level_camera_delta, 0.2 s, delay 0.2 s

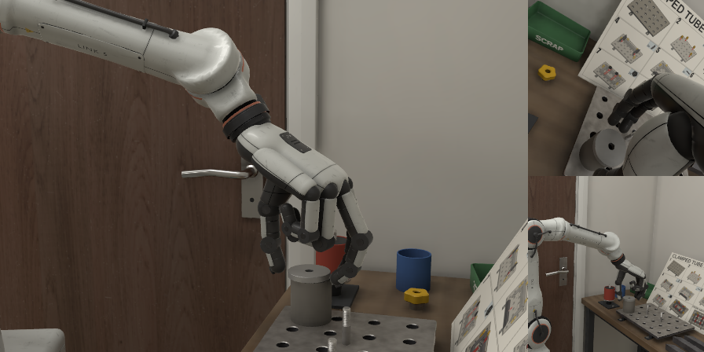R 58 281 880, -1 100 1, 91 1 -41, 68, tips 21 22 177, 34 111 179, 9 111 178, -14 57 94, -31 56 84. Camera 388, 0 18 98, 100 1 0

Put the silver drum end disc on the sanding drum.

R499504500500500500498t500502500i500498500m500498500r500500500l500500500
